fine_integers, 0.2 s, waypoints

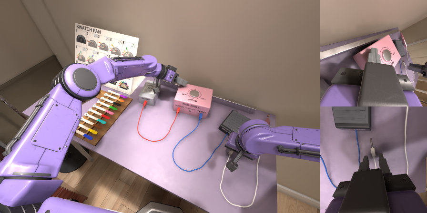R 406 -225 47, 24 -9 -97, -36 -93 0, 31. L 696 4 110, 24 -80 -55, -73 -52 44, 0. Base. Camera 121 15 605, 63 12 -77, 19 -98 0
40584,-22536,4726,30151,-5578,3923,3073,69639,383,10957,21003,-7971,7394,0,0,0,0

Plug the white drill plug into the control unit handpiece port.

41231,-22733,2513,30229,-5472,3964,2573,69631,332,9861,21135,-8011,7194,0,16,-1,-2
